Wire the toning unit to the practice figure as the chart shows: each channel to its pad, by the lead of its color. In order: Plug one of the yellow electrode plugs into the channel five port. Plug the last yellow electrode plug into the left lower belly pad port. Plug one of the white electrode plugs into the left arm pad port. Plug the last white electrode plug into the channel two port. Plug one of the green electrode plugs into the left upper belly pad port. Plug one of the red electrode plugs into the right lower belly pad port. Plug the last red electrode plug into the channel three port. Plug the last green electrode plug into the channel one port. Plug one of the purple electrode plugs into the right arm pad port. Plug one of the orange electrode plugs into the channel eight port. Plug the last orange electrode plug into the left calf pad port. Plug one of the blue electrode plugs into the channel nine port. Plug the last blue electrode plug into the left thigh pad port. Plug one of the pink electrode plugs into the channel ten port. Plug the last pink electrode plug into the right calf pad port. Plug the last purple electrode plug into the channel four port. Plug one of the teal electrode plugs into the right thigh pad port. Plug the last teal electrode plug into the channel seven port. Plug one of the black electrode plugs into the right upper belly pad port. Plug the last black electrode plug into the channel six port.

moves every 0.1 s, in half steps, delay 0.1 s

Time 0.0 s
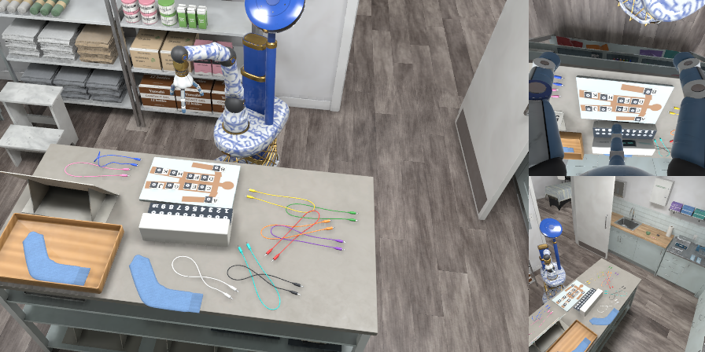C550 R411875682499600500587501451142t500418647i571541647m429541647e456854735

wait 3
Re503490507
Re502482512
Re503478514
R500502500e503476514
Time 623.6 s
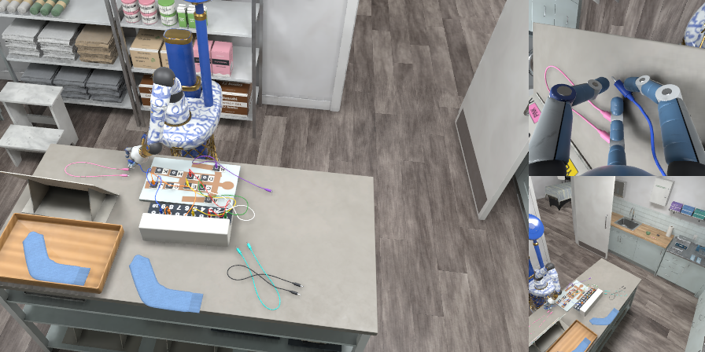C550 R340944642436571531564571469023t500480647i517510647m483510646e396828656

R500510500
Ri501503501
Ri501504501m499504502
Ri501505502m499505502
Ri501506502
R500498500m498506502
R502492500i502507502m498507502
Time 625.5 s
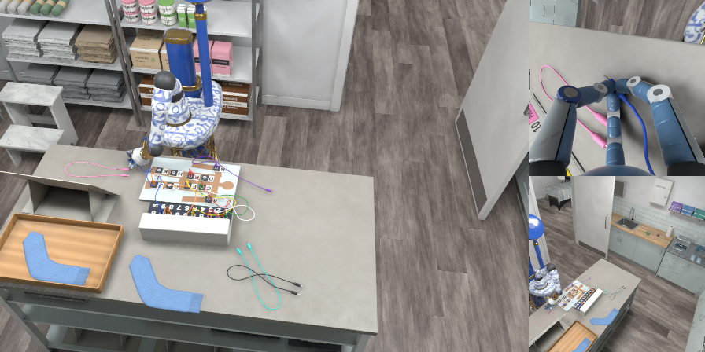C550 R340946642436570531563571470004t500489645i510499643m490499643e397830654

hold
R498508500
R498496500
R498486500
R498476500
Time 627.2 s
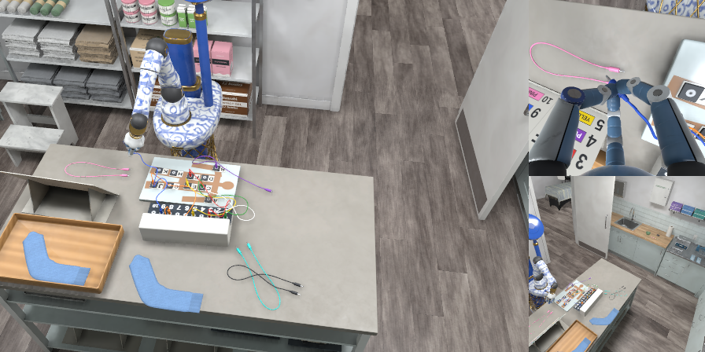C550 R351913627475597508586526456001t500494643i509501644m490500644e385810688

R553474417467500443500
R559488419467502441500
R568496426467502441500
R582500443467502441500
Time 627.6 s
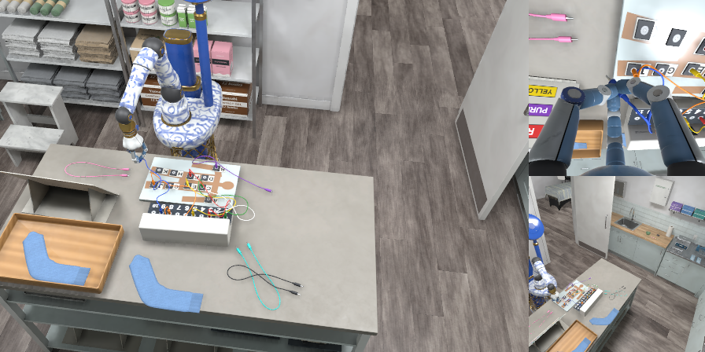C550 R366910610518597485586477455001t500494643i509501644m490500644e381811685

R595504464469500440500
R599526486469500442500
R592552500474502448500
R558568503481502465500e472524452
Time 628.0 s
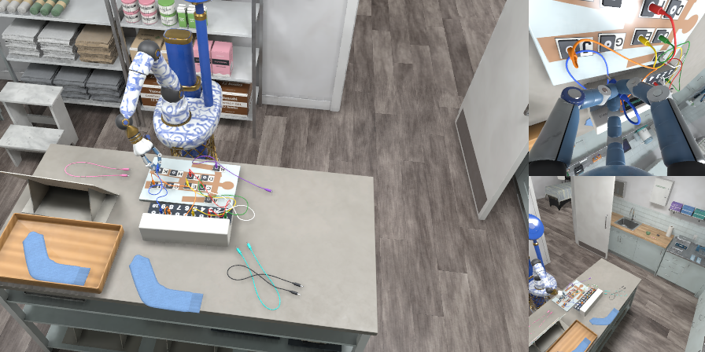C550 R388916605554577466568436464001t500494643i509501644m490500644e376813681

R526576502488502481500e471530442
R510568503
R502550504
R500526502500500498500
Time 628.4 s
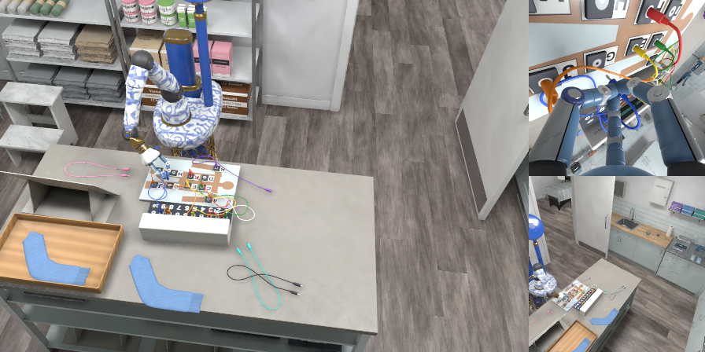C550 R392929605561570462562429467001t500494643i509501644m490500644e371819671

R500508500
hold
hold
R500502500
R502504498500500502500
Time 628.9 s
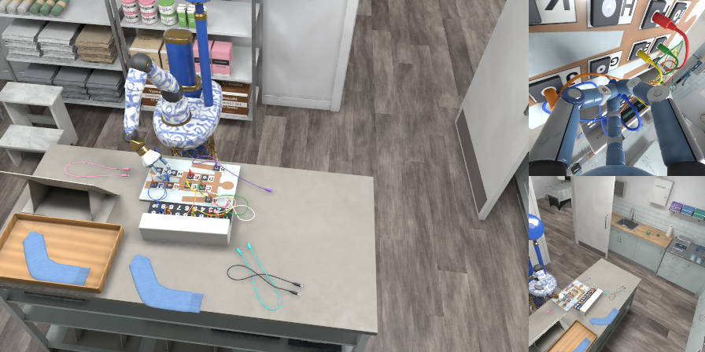C550 R392930605561570462562428467001t500494643i509501644m490500644e370820670

R502506498
R502508498502500502500
R502508498
R502506498502500502500t500516489i473489479
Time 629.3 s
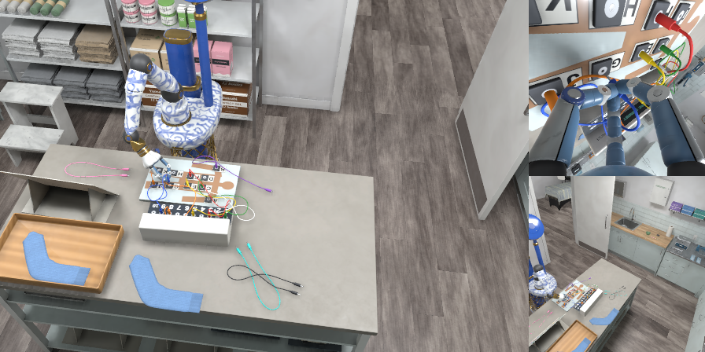C550 R392932604560571463563430467001t500494643i509501644m490500644e370820669

R502506500
R500506500
R500506500
R500504500m528490479
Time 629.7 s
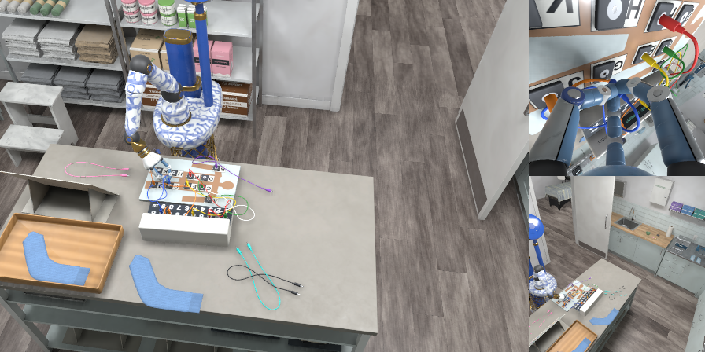C550 R392934604560572464563430466001t500494643i509501644m490500644e370821668

R500502500
R500502500
hold
R500502500
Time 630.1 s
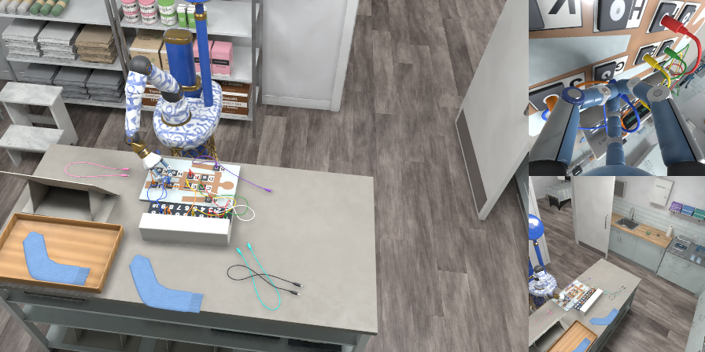C550 R392934604560572464563430466001t500494643i509501644m490500644e370821668

hold
R500502500
hold
hold
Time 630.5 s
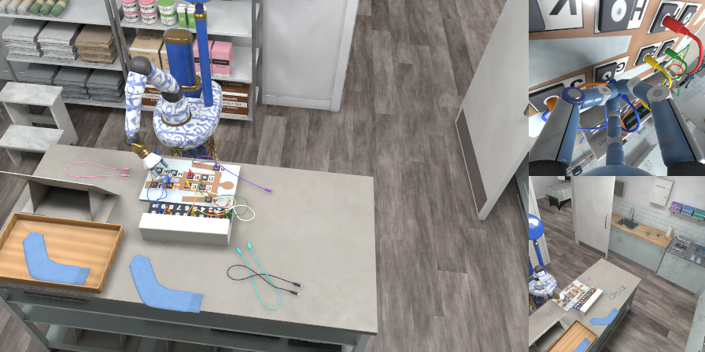C550 R393935604560572464563430466001t500494643i509501644m490500644e370821667

R500502502t500516489
hold
R500500500m528489479
hold
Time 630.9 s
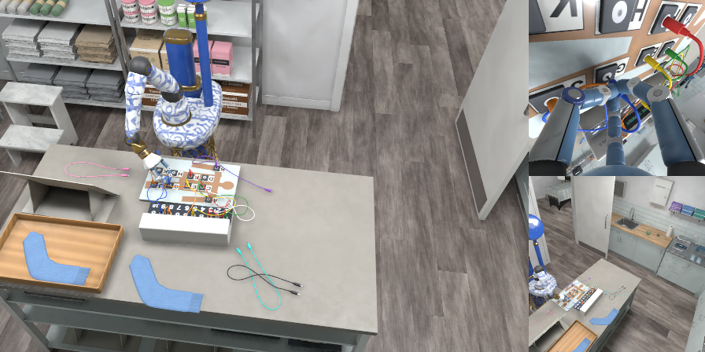C550 R393935604560571464563430466001t500494643i510501644m490501644e369822667

hold
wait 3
Rt500517489i471488478m529489478
R500504500t500521485i468486472m533487472
R500510500i467485471m533486471
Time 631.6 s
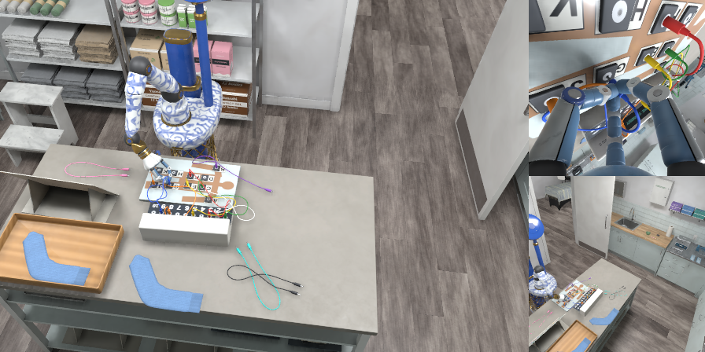C550 R393935604560571464563430466001t500495643i510501644m490501644e369822667

R498514500t500521485
R500516500
R500514500m534485470
R500514500i467483470
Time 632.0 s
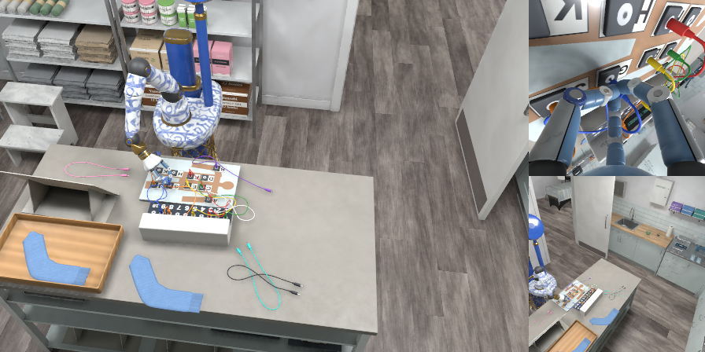C550 R392937604560571463563430467000t500497642i509503645m490501645e368823666

R498516502
R498518502i467482470
R500518500
R500516500
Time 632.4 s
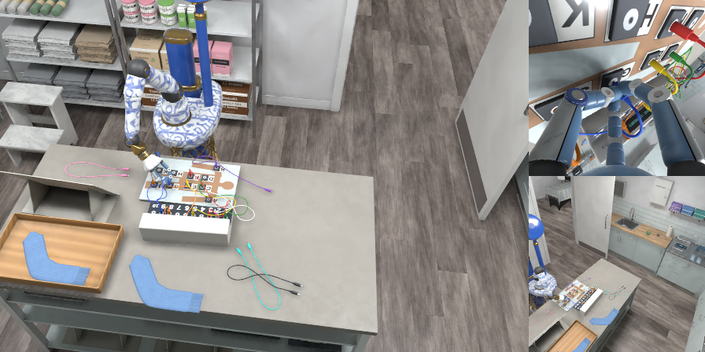C550 R392938605560571463563430467000t500500640i508505645m489500645e367824665

R498514498t500516488
Ri468480470
Rm534488471
hold
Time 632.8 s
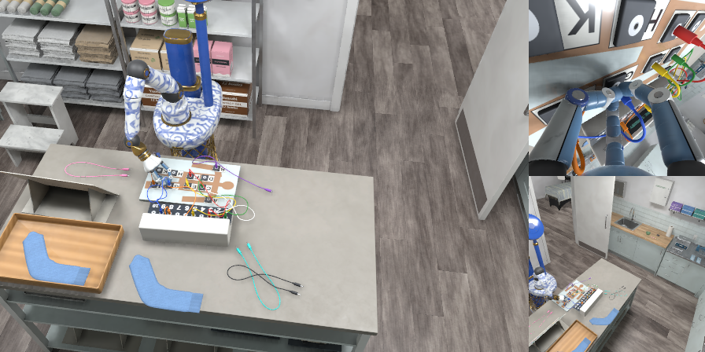C550 R392940605560571463563430467000t500500640i508506645m490498644e367824664

Rm533486471
R500506496t500511491i472483476m529488477
R500504496t500498500i487491491m513496492
R500498496t500485505i504501500m497506501
R499490494502504498500t500483506i508504502m492509503
R501484494
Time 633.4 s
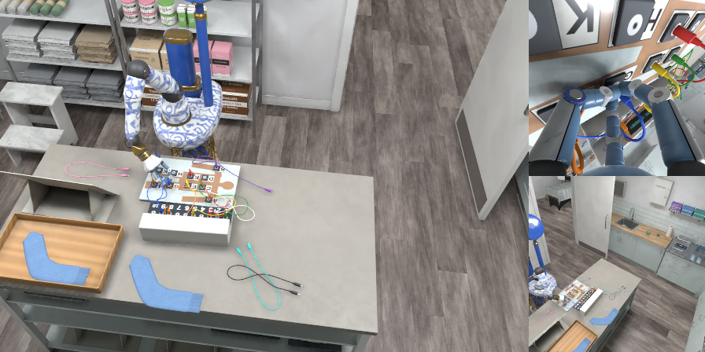C550 R392939604560571464563430466004t500492643i510504644m488500645e368824665

R502480496502504498500i506505502m497508502
R502480496502504498500t500497501i503503501m500504500
R502482498502504498500i501501500
R502486498
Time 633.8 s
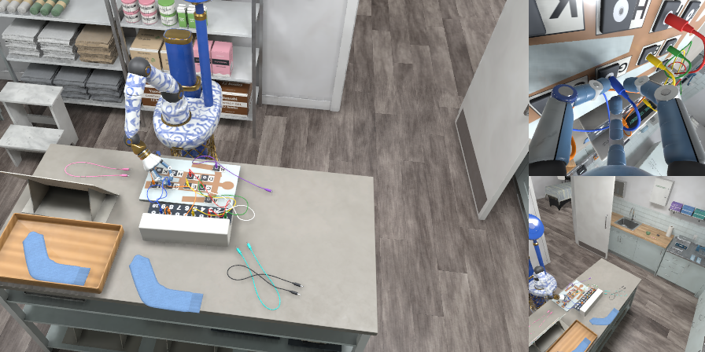C550 R392935603560571463560429463021t500482647i517510647m484509647e369821667

hold
R500500500
Rt500501500i499500500
Rt500505500i496498500m504498500
hold
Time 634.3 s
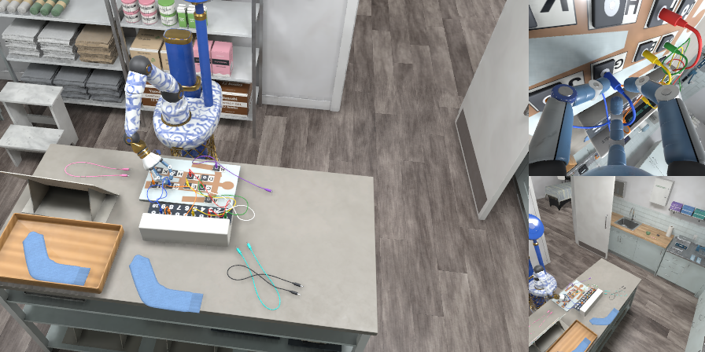C550 R392934603560571462560429463020t500482647i516509646m484509646e369821668

Rt500505500i496497500m504498500
Rt500505500i496497500m504498500
Rt500505500i496497500m504498500
Rt500500499i499500500m504498500
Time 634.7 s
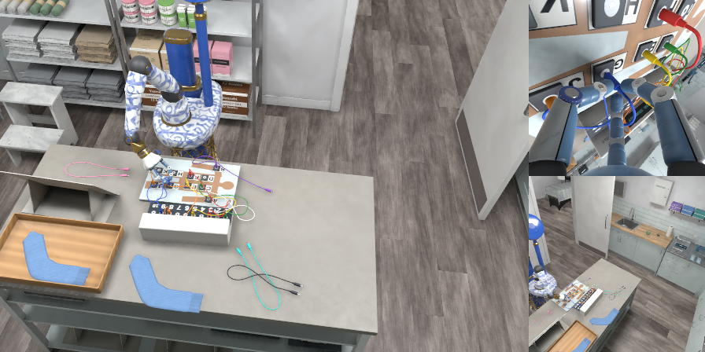C550 R392934603560571462560429463009t500488647i512507647m489506646e369821668

Rt500499499m504498500
Ri500500499m504498500
Rt500501499i497498498m502499499
Rt500514493i480489488m517490488
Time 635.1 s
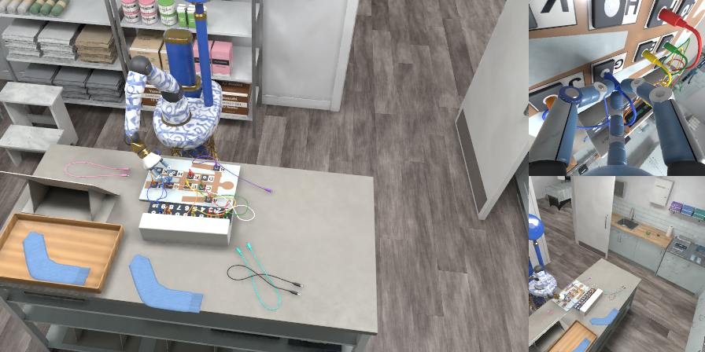C550 R392934603560571462560429463007t500487646i513507647m492504647e369821668

Rt500525484i467482473m530483472
Rt500529479i462479463m535481463
Rt500521485i468484471m531484470
Ri468484470m532483469
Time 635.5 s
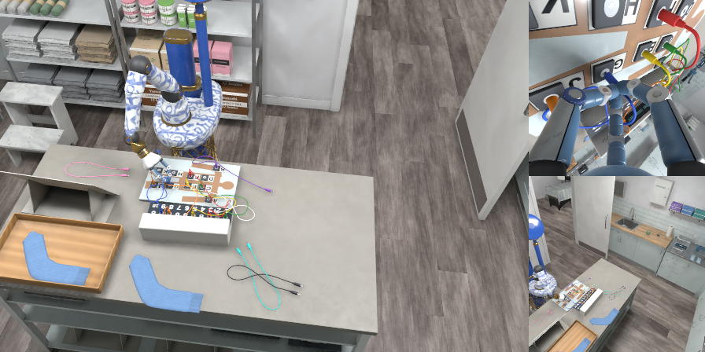C550 R392933604560571462560429463000t500496642i508503645m494502645e369821668

Ri467483469m533483468
Rt500521484i466483468m533482466
Rt500522484i466482467m534481465
Rt500497502i494499498m507497497
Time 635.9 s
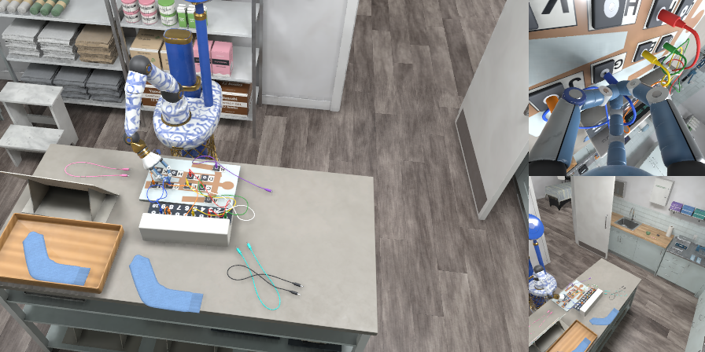C550 R392933604560571462560429463000t500496642i508503645m494502645e369821668

Rt500509494i479490485m521489484
Rt500521485i467483470m533482468
Rt500524482i465482466m535481463
Ri465482465m536480462
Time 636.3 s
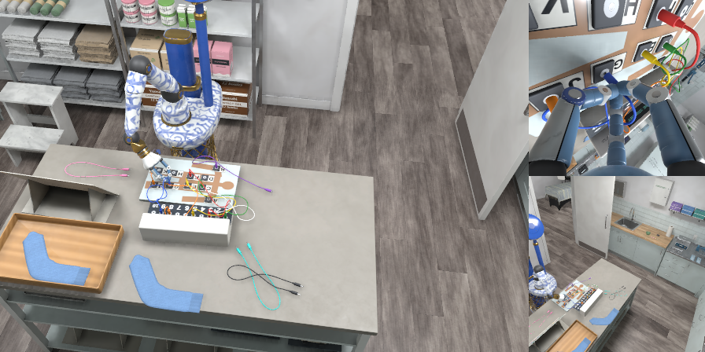C550 R392933604560570462560429463000t500496642i508503645m494502645e369821668

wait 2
R500506498
R500510498
R498514498
R498518498
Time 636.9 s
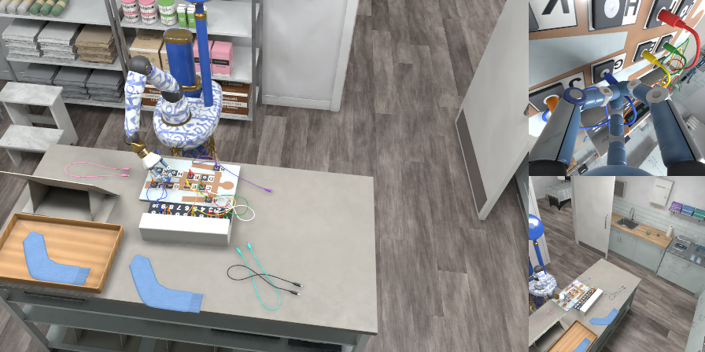C550 R392934604561570462560429463000t500497641i508504645m494503646e369821668

R498520498
R500520498
R500502498500500500500
hold
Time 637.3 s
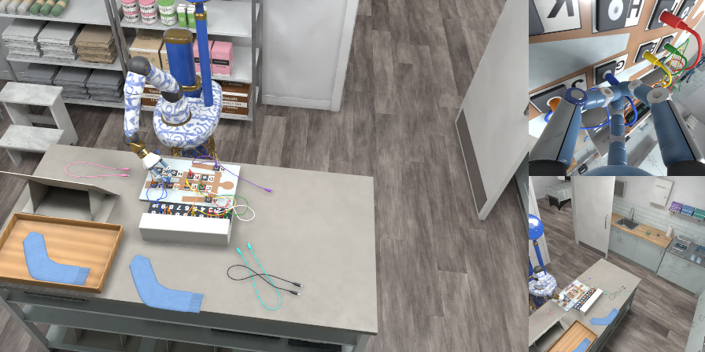C550 R392934604561569462559428463000t500498641i508504645m494503646e368822667

hold
Ri465481465
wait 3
R500502498
R498506498
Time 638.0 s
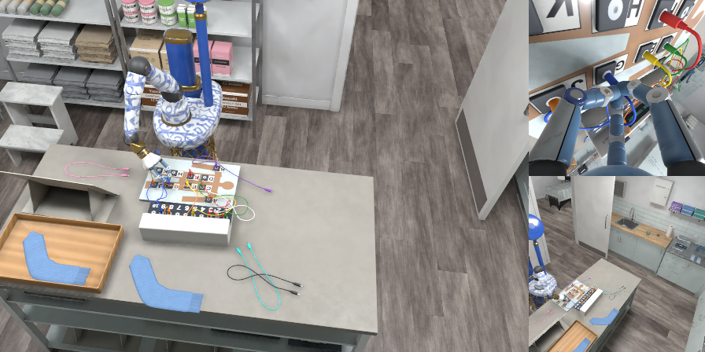C550 R392934604561570462559428464000t500497641i508503645m494503646e368822667

R498510498
R498512498502500502500m536479462
R498514498
hold
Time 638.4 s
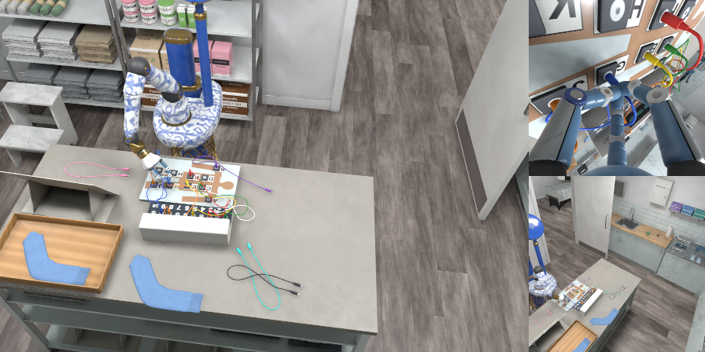C550 R392935604561570462559428464000t500498641i508504645m494504646e368822667

R500500498500500500500
hold
hold
hold
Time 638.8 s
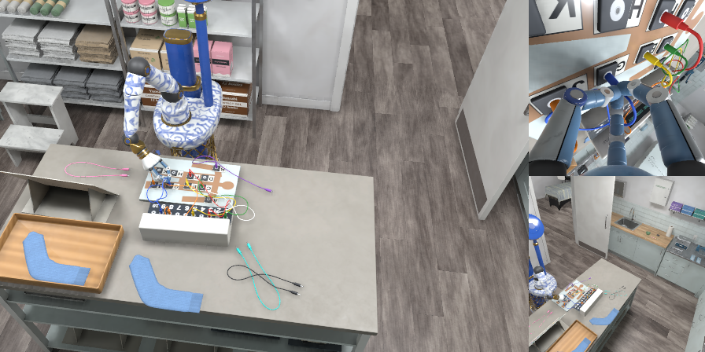C550 R392935604562569462559428464000t500498641i507504645m494504646e368822667

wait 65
Rt500517488i468482470m533481468
Rt500505497i482490487m518490486
Rt500492504i500500499m499500498
Rt500488505i505504501m493504501
hold
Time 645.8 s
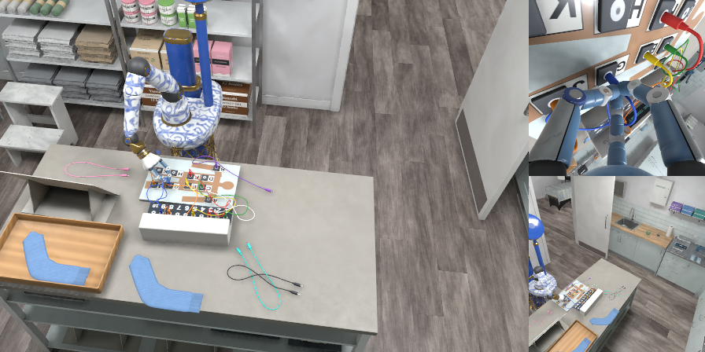C550 R392935604561570462559428464000t500494643i509504645m492504645e368822667

Rt500495502m496502501
R500498500t500497501i504503502m497502501
R500496500t500499500m499501500
R500492500t500497500i502502500m498502500
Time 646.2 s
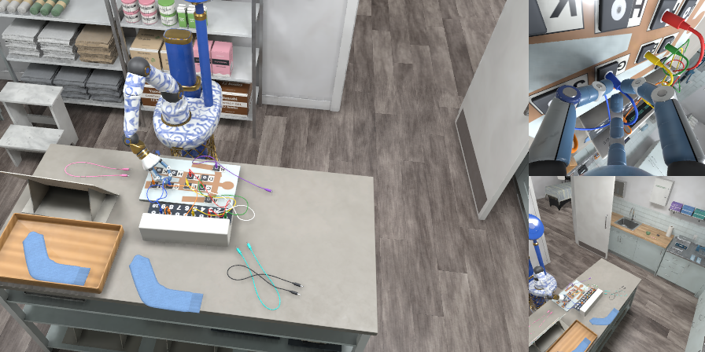C550 R392935604561570462559428464014t500485646i514508647m487507647e368822667

R498488502t500499500i499500499m499500500
R494482504t500497500i502501499m497502500
R491478507t500499500i501500500m499501500
R483470511t500497500i503501500m497502500
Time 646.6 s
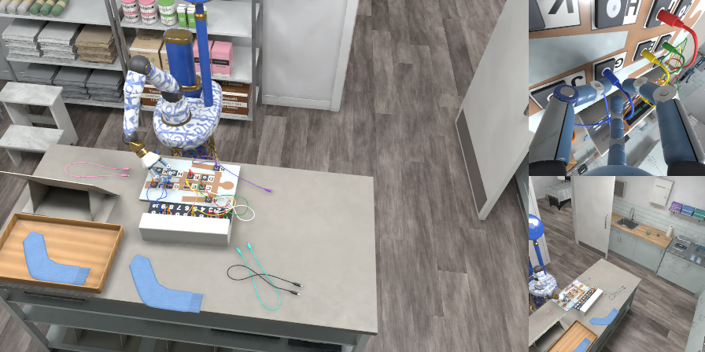C550 R391932604561570462559428463018t500483646i515509646m485509646e369820670

R471460514
R461450519500506500500
R456440520498516500500
R449448518509530489500
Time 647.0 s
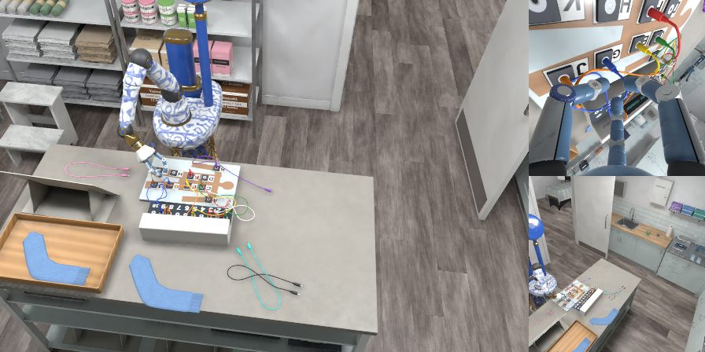C550 R384922608559570460558428461023t500480646i517509646m483510647e371814680

R441468519528542474500
R437486519539548465500
R441496519543548462500
R447500516545544462500
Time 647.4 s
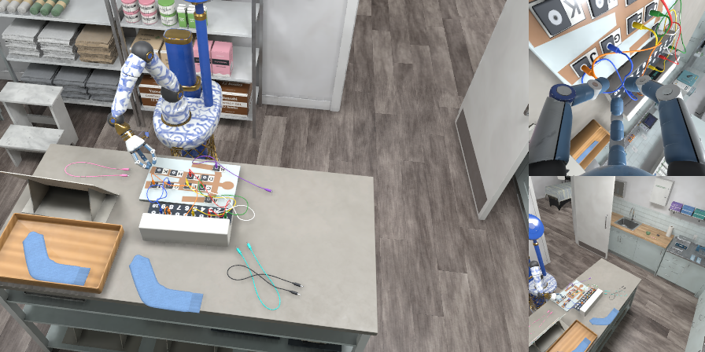C550 R371915613559567455526432432023t500480646i517510646m483510647e369814683

R449502516547544462500
R451506516549542464500
R451508516551540464500
R453508514553540465500
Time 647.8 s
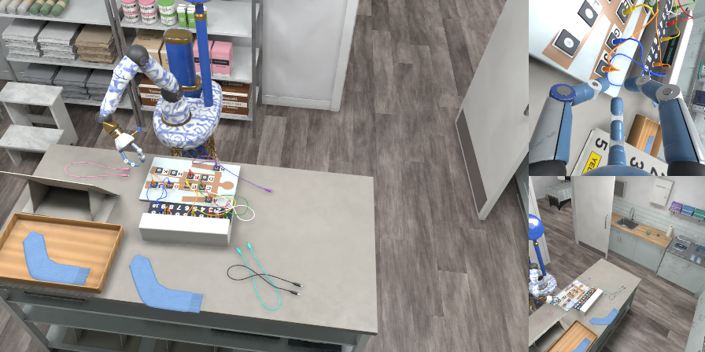C550 R361916616563566459488456411023t500480646i517510646m483510647e364817679

R453510514555540467500
R453510514556538469500
R453512514558536473500
R453514514560536477500
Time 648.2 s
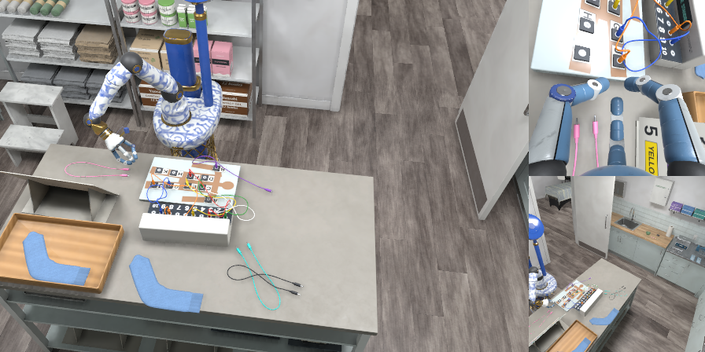C550 R349918620568565468451509413023t500480646i517510646m483510647e356824671

R453514514562536479500
R451518514563534483500e480540457
R451522514565532486500
R451526514565532490500
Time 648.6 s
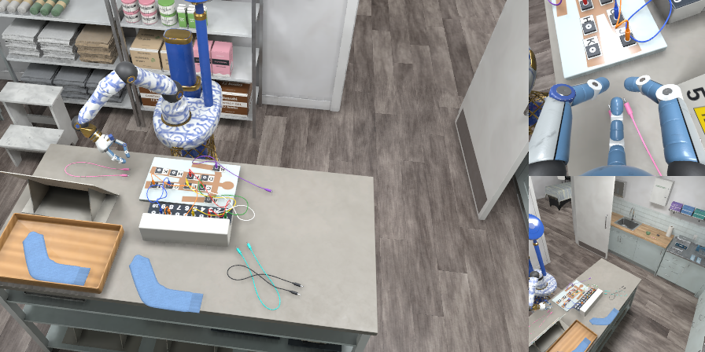C550 R338922624571568481435553445023t500480646i517510646m483510647e351833662

R449530516568532496500
R451534516560526499500
R455538514544518502500
R469528511526512504500
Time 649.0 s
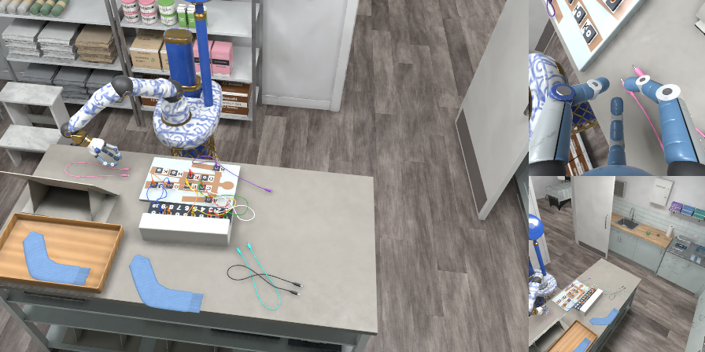C550 R327929628571570499430571490023t500480646i517510646m483510647e346845655

R488512505
hold
R500500500500500500500
hold
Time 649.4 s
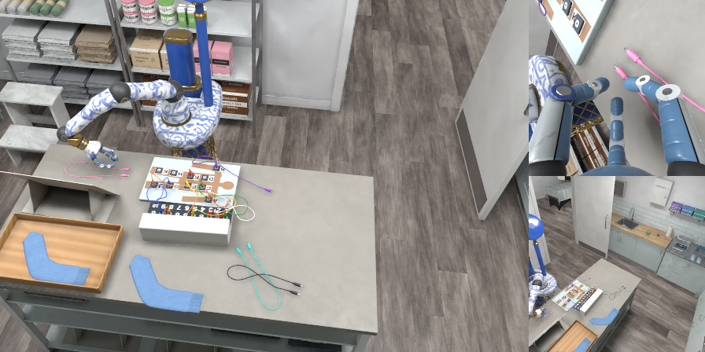C550 R324931629570571502429570498023t500480646i517510646m483510647e345846654

hold
R515508487500502500500
R537522467500504500500
R545532460500506500500
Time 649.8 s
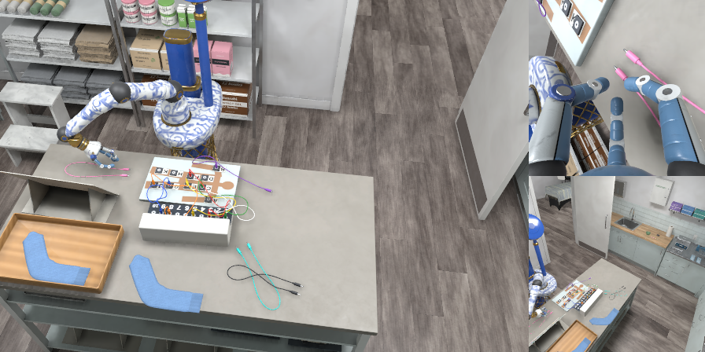C550 R326933627570571501429570499023t500480646i517510646m483510647e347847653

R538540469
R524540480500504500500
R511534491
R504528498
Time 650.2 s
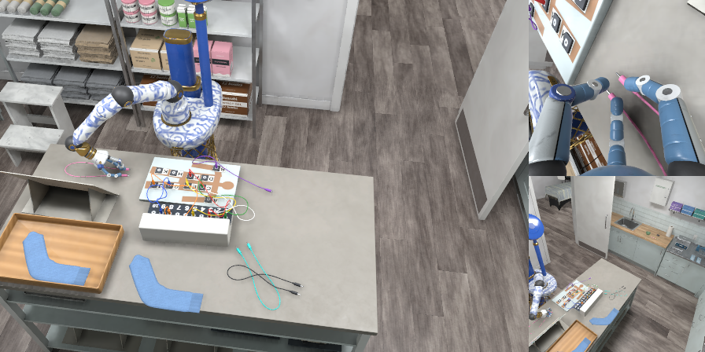C550 R333941621571571499429571502023t500480646i517510646m483510647e348850649

R500524500
R500514500
R500506502
Ri500503501
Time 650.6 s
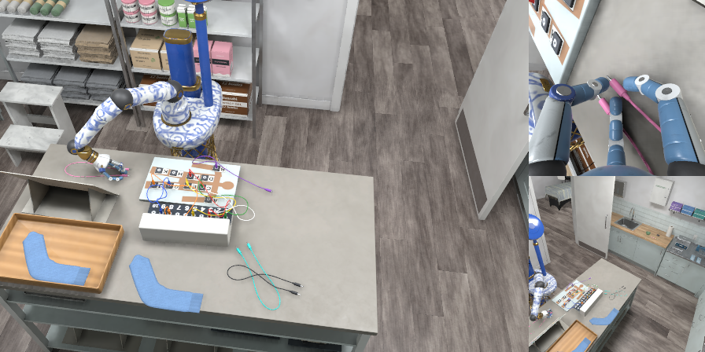C550 R333945620571571499429571502022t500480646i517508646m483508646e347852649

Rm499503501
Ri500504501
R502506500t500505500i496501501m503501501
R502508500m503500501
R502510500t500505500i496501501m504501501
Rt500505500i496501501m504501501
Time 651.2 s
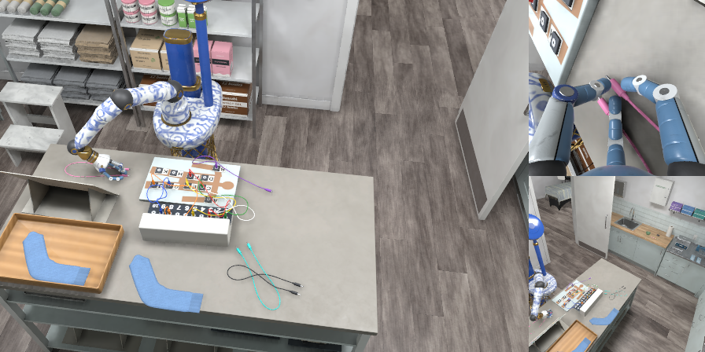C550 R333946620571571499429571502014t500485646i514504645m486505645e347852649

R502508502t500505500i496502501m504502501
R502508500t500500499i499504500m501504500
R502510500t500509494i487497493m512497493e503508494
Rt500518489i477492485m523492485e503508494
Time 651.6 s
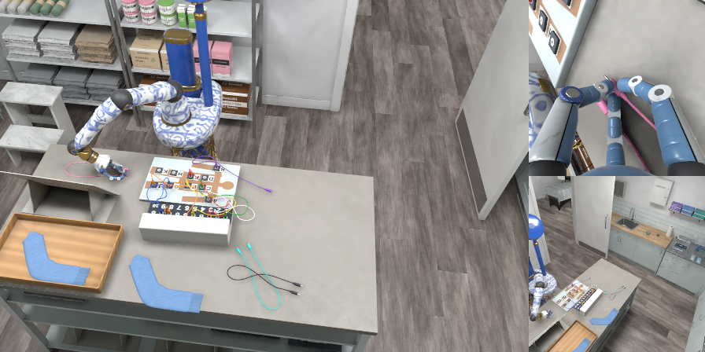C550 R333946620571571499429571502009t500487646i512502645m488502645e347853648

Rt500523486i472490480m528490480
Rm527490481
Ri474492482
Rt500519488
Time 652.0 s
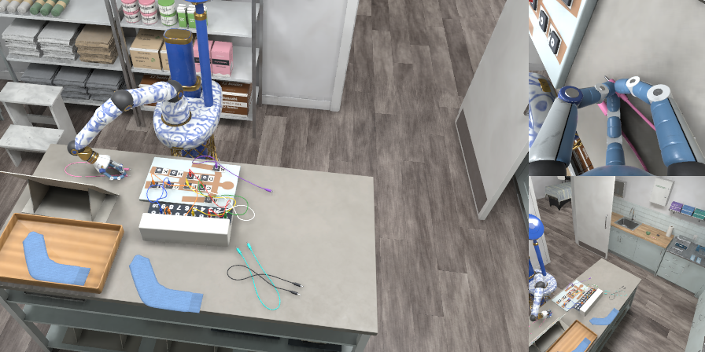C550 R334946620571570499430571502003t500491644i510500643m490500643e347853648

R500500500i474492481
R500488500
R500478500
R500472500i474490480m526490480
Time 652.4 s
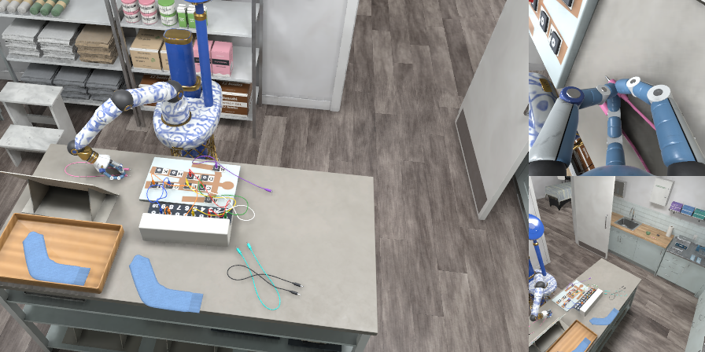C550 R334945620571571499429571502001t500494643i510501644m490501644e348851649

R500480500
R500490500
hold
hold
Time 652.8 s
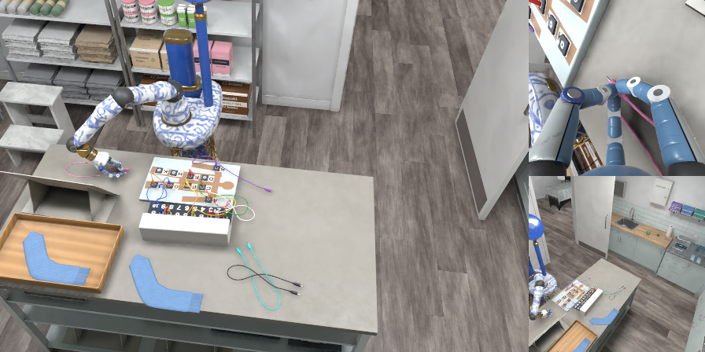C550 R334941620570571499429571502001t500494643i510501644m490501644e349849649

hold
R502494500498498500500
R514464495488494501500
R527432488478488504500
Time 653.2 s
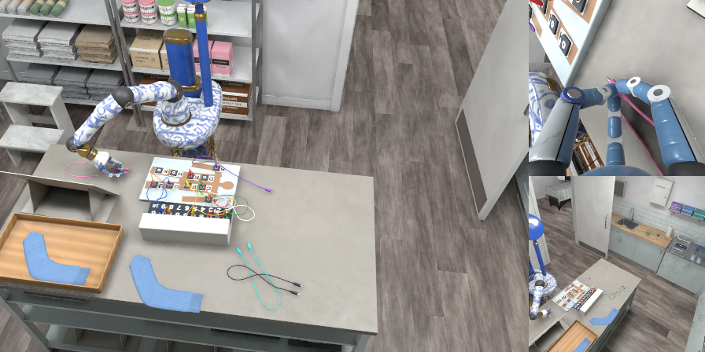C550 R335938620570571497429570497001t500494643i510501644m490501644e350846651

R533414485464480507500
R535410483455472510500
R535414483451470512500
R537424483451470512500
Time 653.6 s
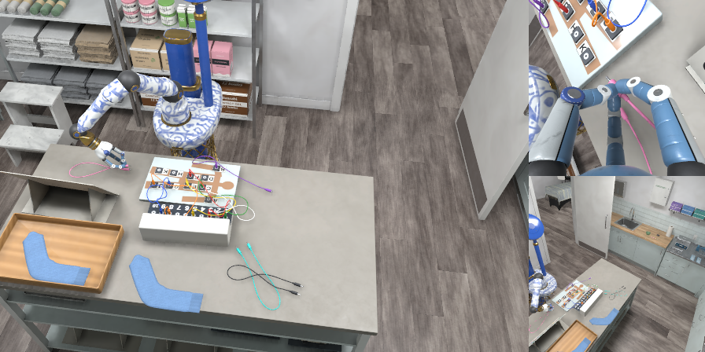C550 R342919616566574487428558462001t500494643i510501644m490501644e359830661

R541434481451468514500
R546446478451468516500
R556462475453470518500
R560476471454470522500
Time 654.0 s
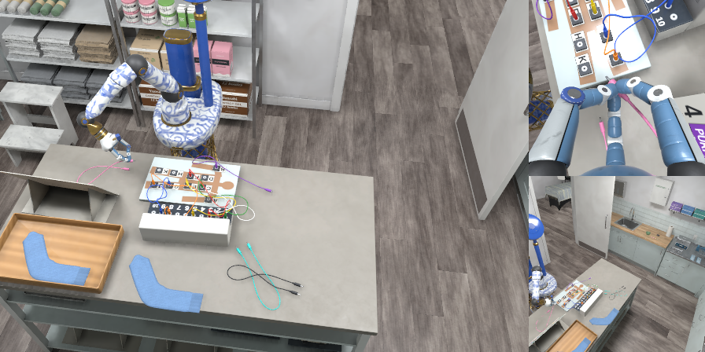C550 R353907611561575474436528429001t500494643i510501644m490501644e367819672

R559488465454470524500
R557496461456468524500
R550498454458468526500
R544500448458470528500
